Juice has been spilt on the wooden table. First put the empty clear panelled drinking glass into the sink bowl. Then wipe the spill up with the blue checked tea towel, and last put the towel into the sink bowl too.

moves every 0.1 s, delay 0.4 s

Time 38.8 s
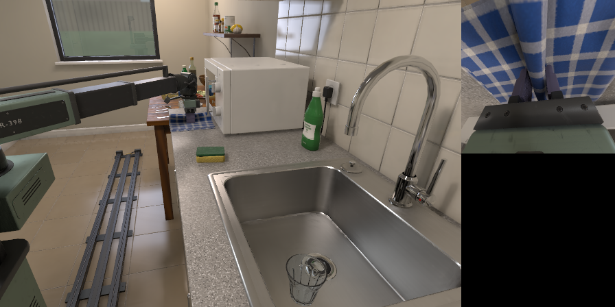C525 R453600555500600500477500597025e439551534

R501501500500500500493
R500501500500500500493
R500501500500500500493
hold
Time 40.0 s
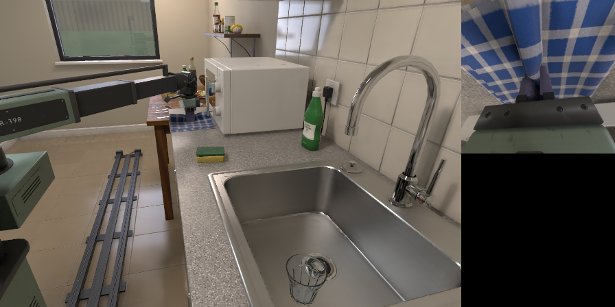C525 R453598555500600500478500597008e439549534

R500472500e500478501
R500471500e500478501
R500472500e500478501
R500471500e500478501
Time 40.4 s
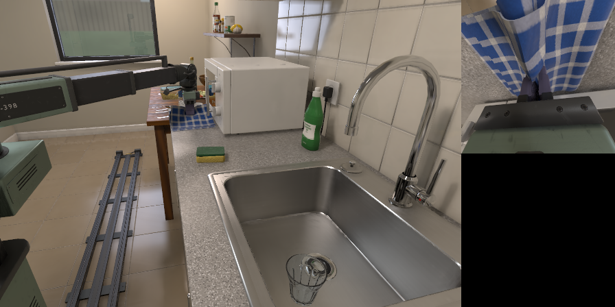C525 R453588555500600500478500597007e439539533

R500472500e500478501
R500471500e500478501
R500472500e500478501
R500471500e500478501
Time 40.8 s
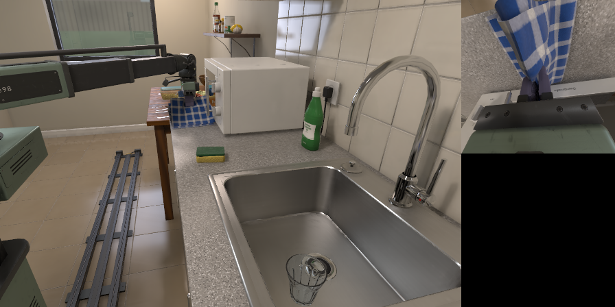C525 R453578555500600500477500597007e439529534

R500471500e500478500
R500472500e500478500
R500473500e500478500
R500475500e500478500
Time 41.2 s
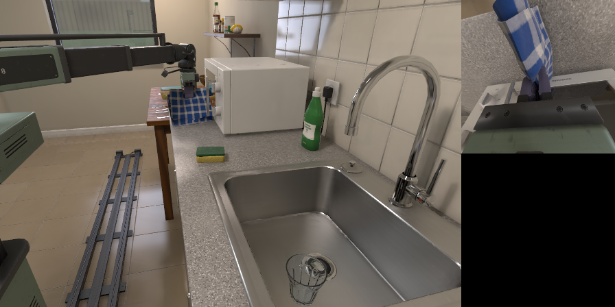C525 R453568555500600500477500597007e439519534

R500481500e500481500
R500489500e500489500
hold
hold
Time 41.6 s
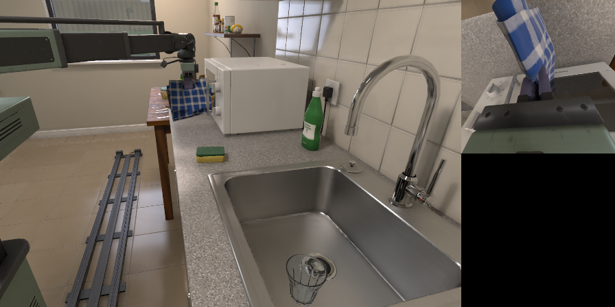C525 R453558555500600500477500597007e439509534

hold
B501500500
B504500500
B508500501
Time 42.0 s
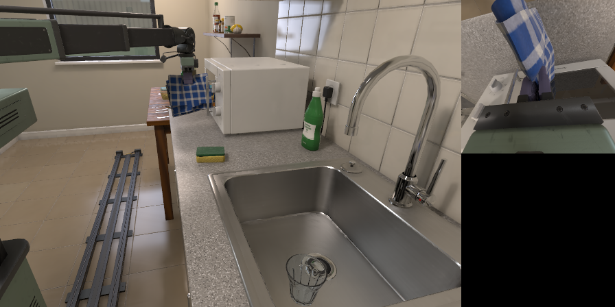C525 R453555555500600500477500597007e439506534

B513500502
B518500502
B522500502
B527500503
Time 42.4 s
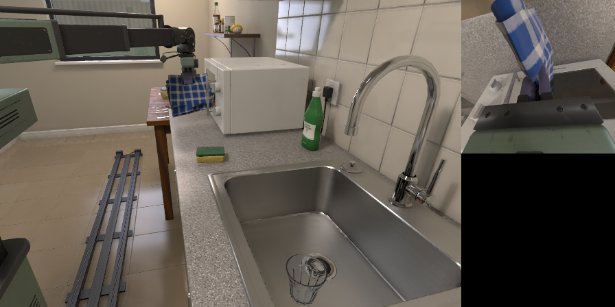C525 R452555557500600500477500597007e439506535

B531500504
B535500504
B538499504
B542499505
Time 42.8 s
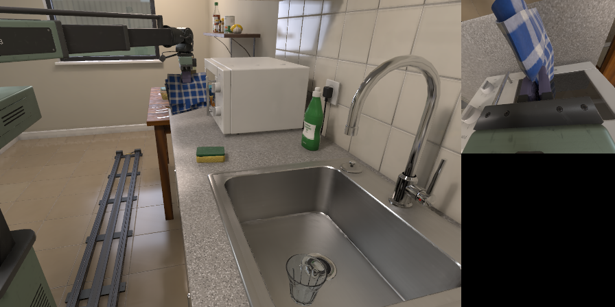C525 R449555566500600500477500597007e435506545

B546500505
B549499505
B552498506
B556499507
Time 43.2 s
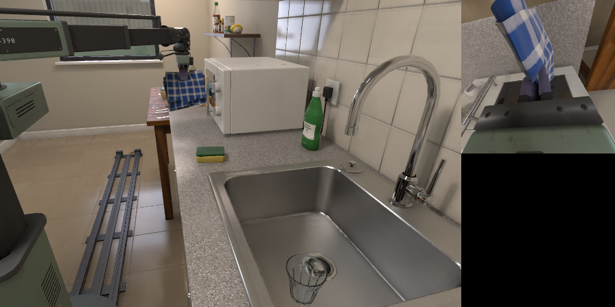C525 R443555584500600500475500597007e429506563

B559499507
B561497507
B563497507
B566497507
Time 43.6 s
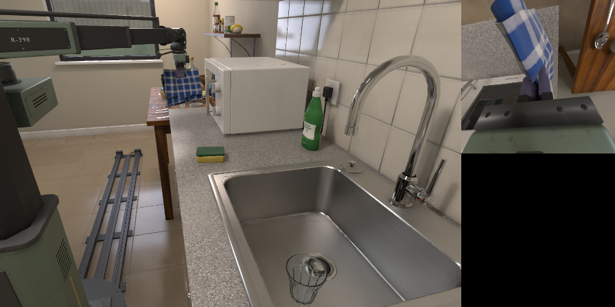C525 R434555608500600500474500596007e421506586

B569496507
B570496508
B571495508
B572495508
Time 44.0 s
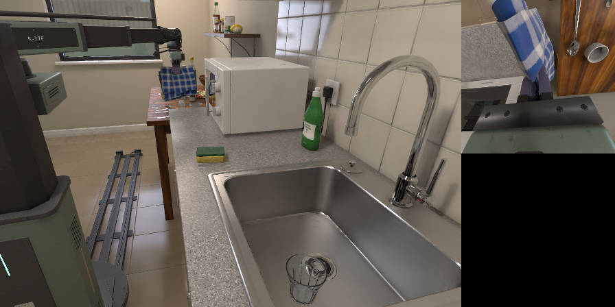C525 R423555637500600500472500596007e411506615

B573495508
B574493508
B574493508
B575493509
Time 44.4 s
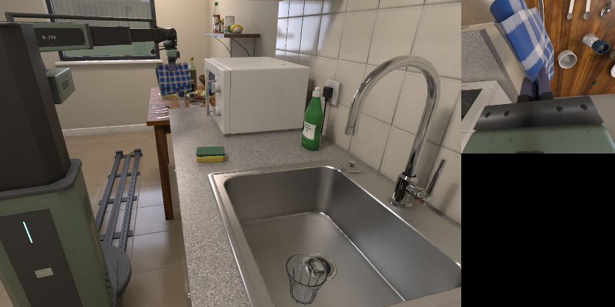C525 R412555670500600500469500595007e400506648

B574492509
B573492508
B573492508
B572491508
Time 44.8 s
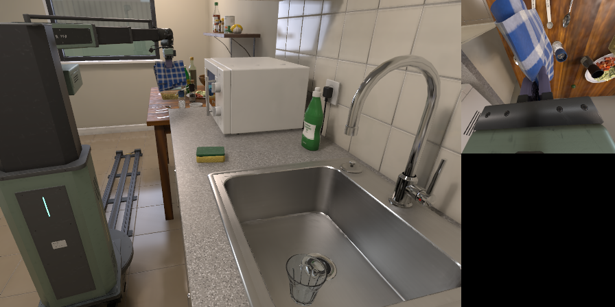C525 R399555704500600500467500594007e388506682

B571491508
B569491508
B567490508
B565490507
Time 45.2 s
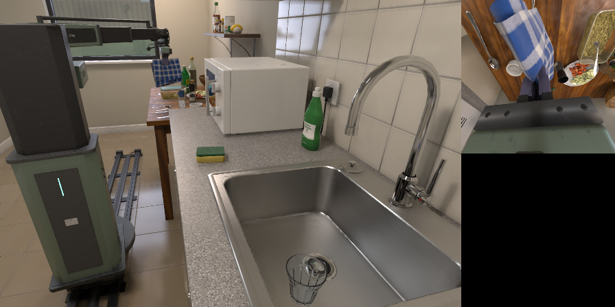C525 R387555738500600500464500593007e376506715

B563491507
B560491507
B557490507
B555490506
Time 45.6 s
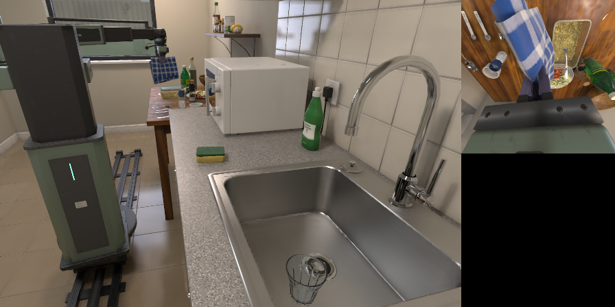C525 R375555769500600500462500593007e365506746

B551491506
B548492505
B545492505
B541492505
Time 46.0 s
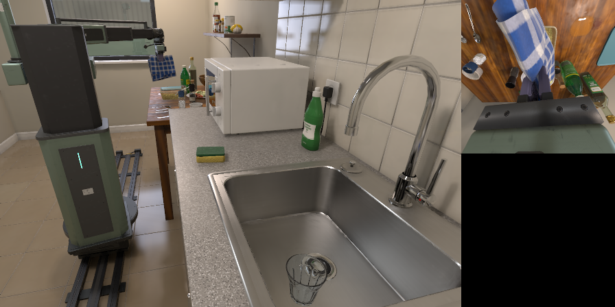C525 R365555796500600500460500592007e356506772

B537493504
B533493504
B529494503
B525495503
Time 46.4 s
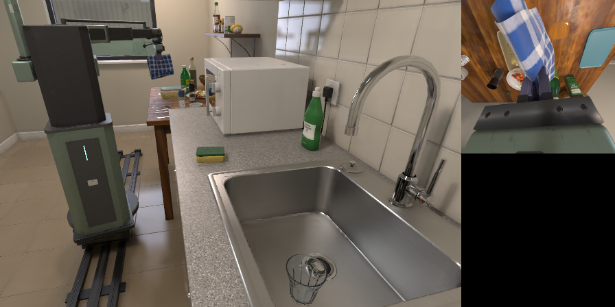C525 R357555817500600500459500591007e348506793

B521496502
B516497502
B512497502
B508498501
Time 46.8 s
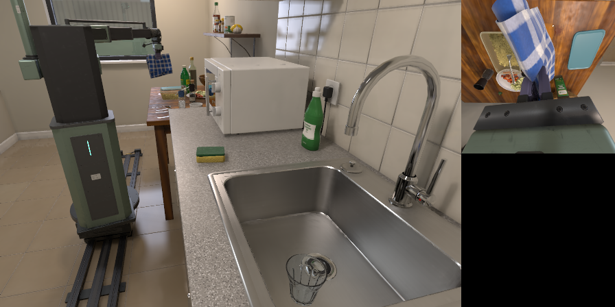C525 R352555831500600500458500591007e343506807

hold
hold
hold
hold
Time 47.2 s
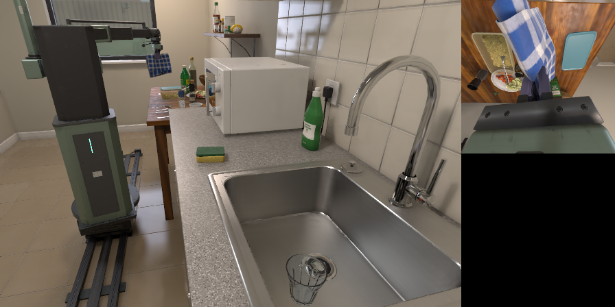C525 R350555837500600500458500591007e341506813

hold
hold
hold
R500501500
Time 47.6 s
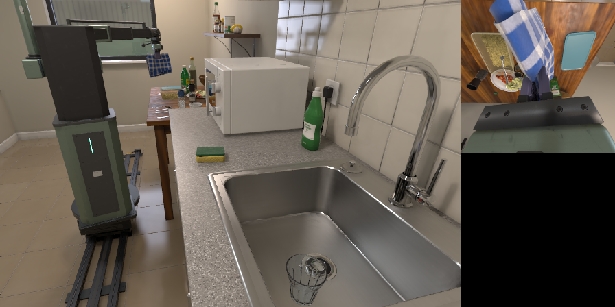C525 R350555836500600500458500591007e341506813

R500505500e500505500
R500509500e500510500
R500514500e500514500
R500518500e500518500
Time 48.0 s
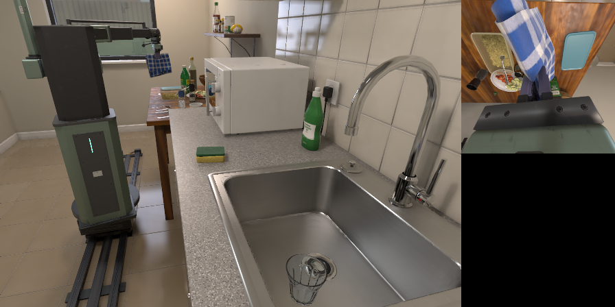C525 R350555836500600500458500591007e341506813

R500522500e500520500
R500525500e500522500
R500528500e500522500
R500528500e500522500
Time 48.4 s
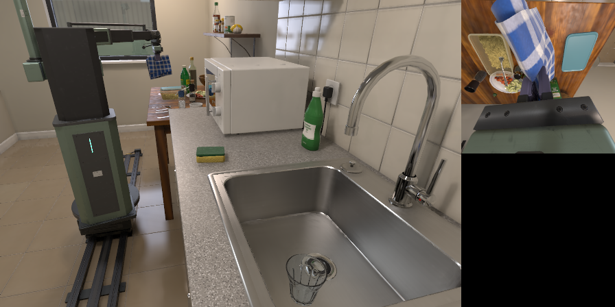C525 R350561836500600500458500591007e341512813

R500528500e500522500
R500528500e500522500
R500529500e500522500
R500529500e500522500
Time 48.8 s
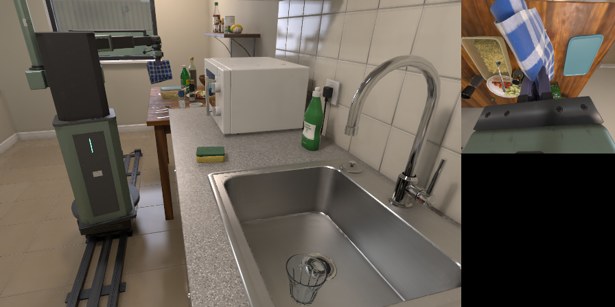C525 R350571836500600500458500591007e341522813

R500528500e500522500
R500528500e500522500
R500528500e500522500
R500528500e500522500
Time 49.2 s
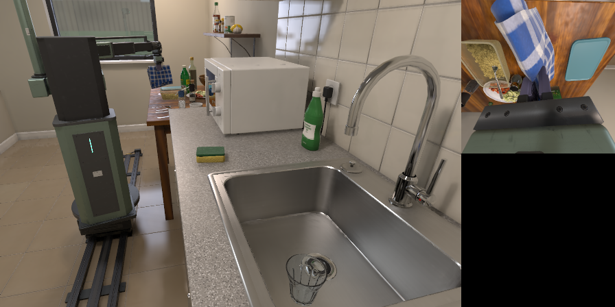C525 R350581836500600500458500591007e341532813

R500528500e500522500
R500528500e500522500
R500528500e500522500
R500529500e500522500
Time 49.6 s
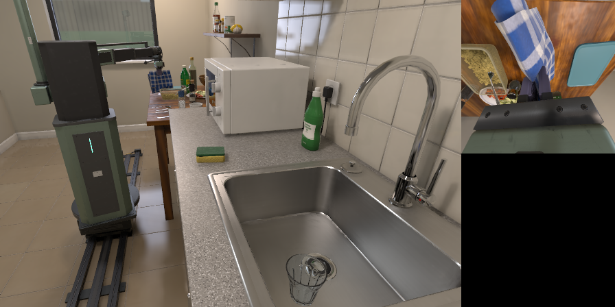C525 R350591837500600500458500591007e341542813

R500528500e500522500
R500528500e500522500
R500528500e500522500
R500528500e500522500
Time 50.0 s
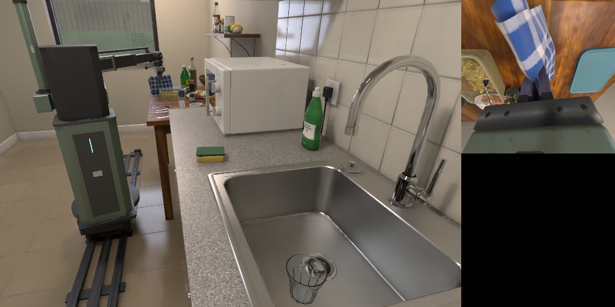C525 R350601837500600500458500591007e341552813

R500528500e500522500
R500528500e500522500
R500528500e500522500
R500525500e500522500
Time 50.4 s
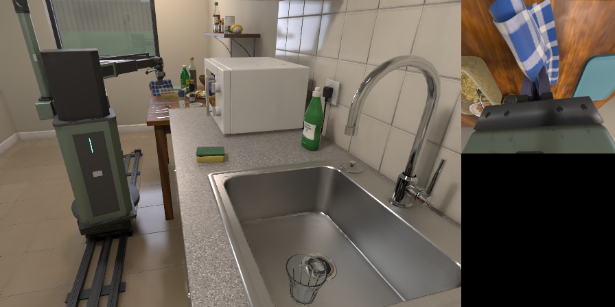C525 R350611837500600500458500591007e341562813

R500520500e500520500
R500514500e500514500
R500507500e500507500
hold
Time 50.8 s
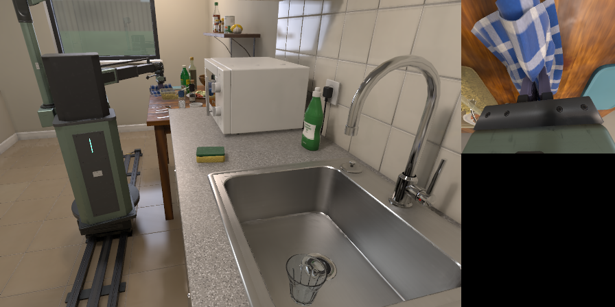C525 R350621837500600500458500591007e341572813

hold
R504501501
R516501503
R527501507
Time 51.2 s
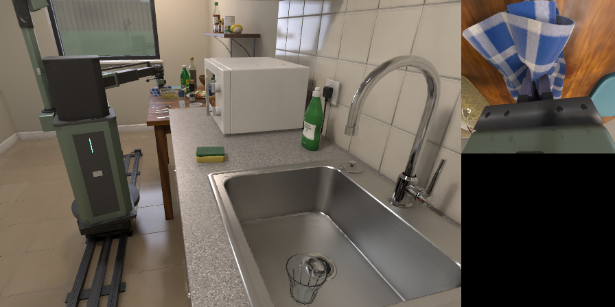C525 R350625836500600501458499591007e341576813

R518501517
R501501524
R484501519
R476500507
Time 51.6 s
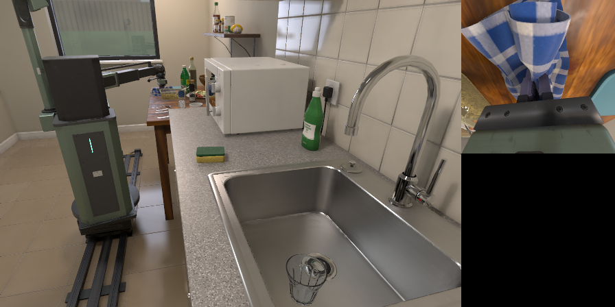C525 R355625838500600500457500591007e346576814

R478500490
R487500475
R498500467
R507500466
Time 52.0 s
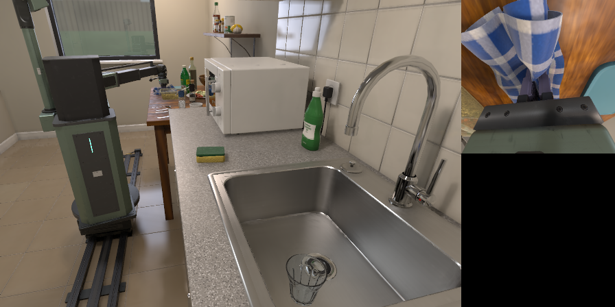C525 R351625844500600500458500591007e342576821

R517500470
R523500477
R525500495
R523500513
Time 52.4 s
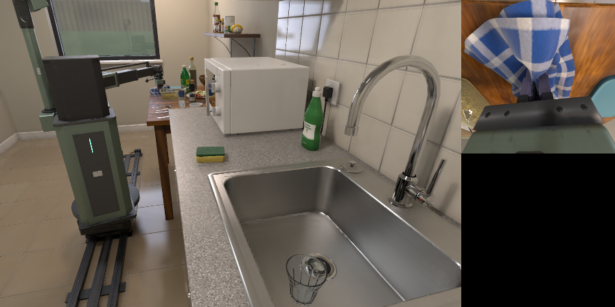C525 R349625832500600501458499591007e340576808

R516500527
R506500533
R495500535
R488501532
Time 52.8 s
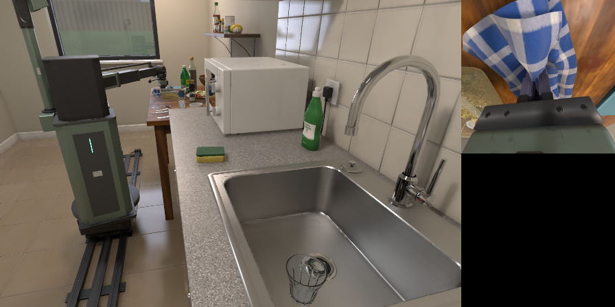C525 R359625830500600500457499591007e349576806

R479500524
R474500514
R476500496
R483500478
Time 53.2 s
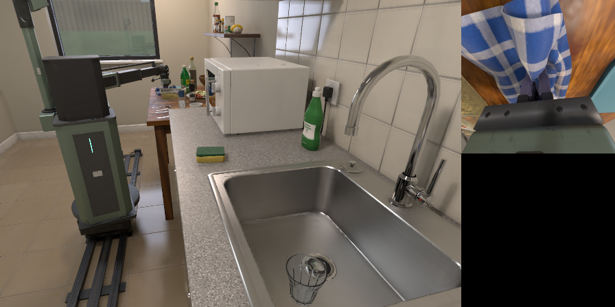C525 R358625844500600500458500591007e348576820

R492500468
R501500467
R511500469
R518500473
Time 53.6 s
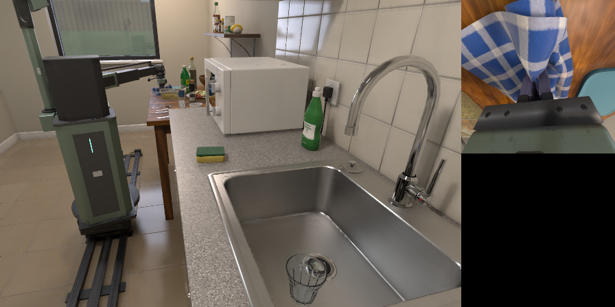C525 R348625843500600500458500591007e340576819

R523500488
R525500506
R516500522
R505500528
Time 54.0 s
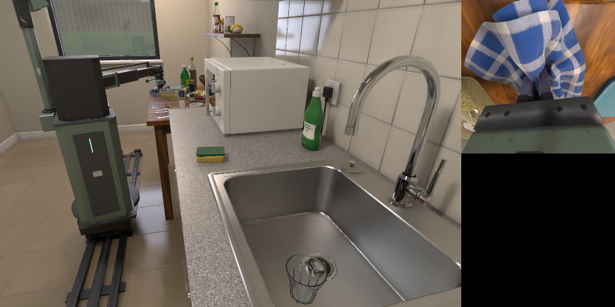C525 R352625829500600501457499591007e343576806

R500501520
hold
hold
hold
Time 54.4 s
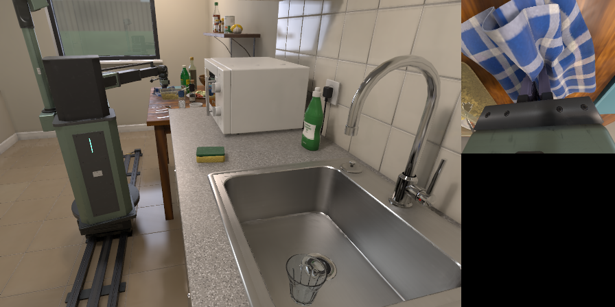C525 R359625836500600500458500591007e349576813

hold
R500498500
R500494500e500494500
R500490500e500490500
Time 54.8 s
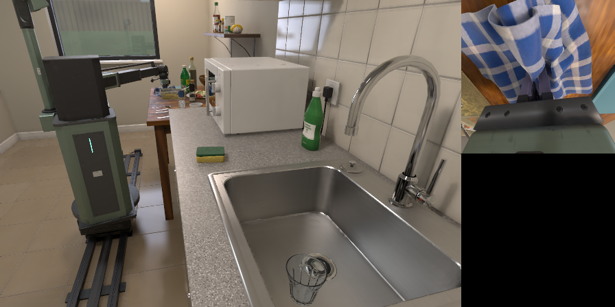C525 R359625838500600500458500591007e349576815

R500486500e500486500
R500482500e500482500
R500478500e500480500
R500474500e500478500
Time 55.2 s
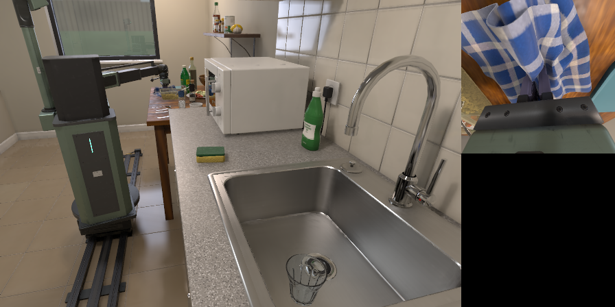C525 R359623838500600500458500591007e349574815

R500471500e500478500
R500471500e500478500
R500471500e500478500
R500472500e500478500
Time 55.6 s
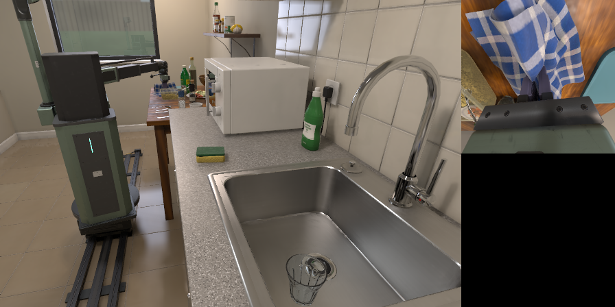C525 R359614838500600500458500591007e349565815

R500471500e500478500
R500471500e500478500
R500471500e500478500
R500471500e500478500
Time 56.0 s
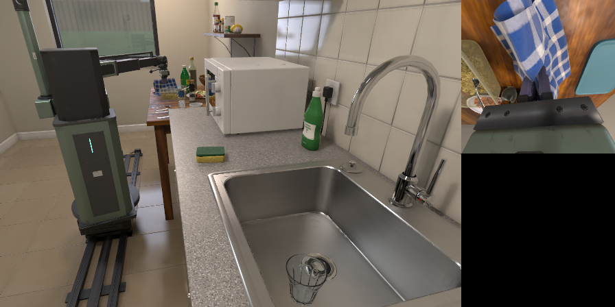C525 R359604838500600500458500591007e349555815

R500471500e500478500
R500471500e500478500
R500471500e500478500
R500471500e500478500
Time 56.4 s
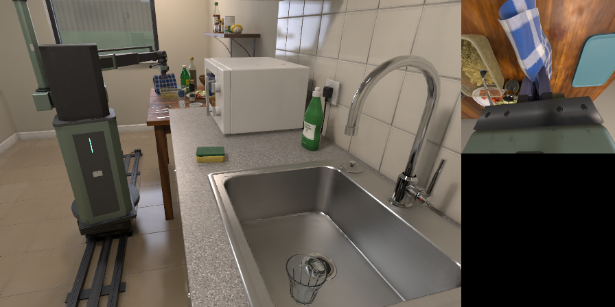C525 R359594838500600500458500591007e349545815

R500471500e500478500
R500471500e500478500
R500472500e500478500
R500471500e500478500
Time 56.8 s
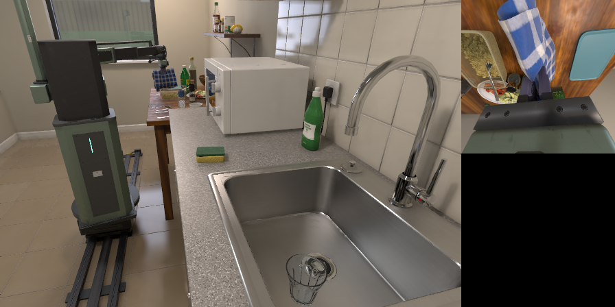C525 R359584838500600500458500591007e349535815

R500471500e500478500
R500471500e500478500
R499472500e500478500
R499471500e500478500
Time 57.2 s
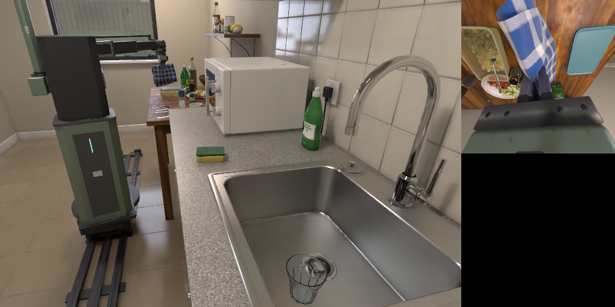C525 R359574838500600500458500591007e349525815

R500471500e500478500
R500472500e500478500
R500474500e500478500
R500478500e500478500
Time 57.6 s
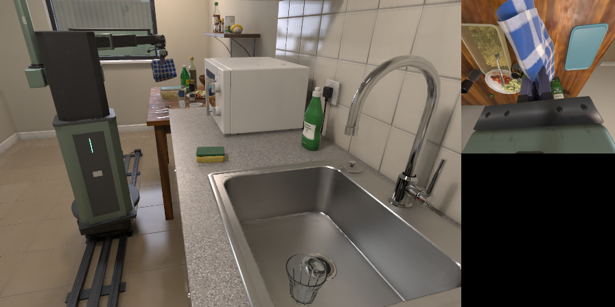C525 R359564838500600500458500591007e349515815

R500484500e500484500
R500491500e500491500
R500497500
hold
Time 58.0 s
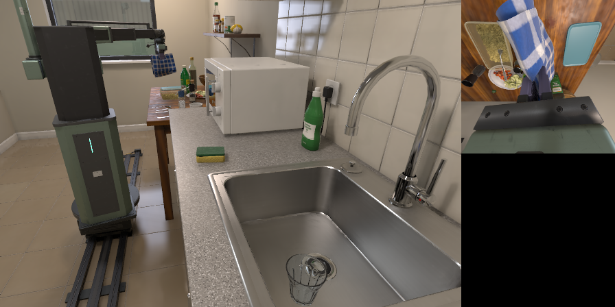C525 R359554838500600500458500591007e349505815

hold
hold
hold
hold
